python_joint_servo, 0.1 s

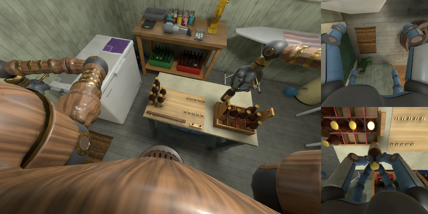R joints 64 99 -106 105 95 -72 -3, 648 -411 279, 0 0 -100, 76 65 0, 20, tips 0 -18 178, 20 -1 178, 0 21 178, -20 0 178. L joints 20 70 84 97 -71 -98 13, 334 810 236, -1 0 -100, 61 -80 0, 195, tips 0 110 179, 110 0 179, 0 -110 179, -110 0 179. Torso joints 450. Base. Camera 100 12 875, 45 9 -89, 19 -98 0
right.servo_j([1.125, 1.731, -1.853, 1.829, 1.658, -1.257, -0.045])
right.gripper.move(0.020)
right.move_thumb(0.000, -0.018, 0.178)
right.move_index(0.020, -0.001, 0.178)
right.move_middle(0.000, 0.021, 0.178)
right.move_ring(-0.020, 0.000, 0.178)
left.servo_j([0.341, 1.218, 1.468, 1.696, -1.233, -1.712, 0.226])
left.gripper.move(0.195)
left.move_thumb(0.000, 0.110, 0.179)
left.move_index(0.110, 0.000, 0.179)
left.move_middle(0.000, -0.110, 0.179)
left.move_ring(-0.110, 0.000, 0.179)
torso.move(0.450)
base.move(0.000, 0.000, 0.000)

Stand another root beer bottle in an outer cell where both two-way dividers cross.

right.servo_j([1.205, 1.734, -1.861, 1.818, 1.661, -1.252, -0.137])
right.gripper.move(0.005)
right.move_thumb(0.000, 0.004, 0.163)
right.move_index(-0.014, 0.002, 0.154)
right.move_middle(-0.002, -0.014, 0.154)
right.move_ring(0.016, 0.000, 0.153)
left.servo_j([0.341, 1.217, 1.470, 1.696, -1.231, -1.710, 0.226])
torso.move(0.451)
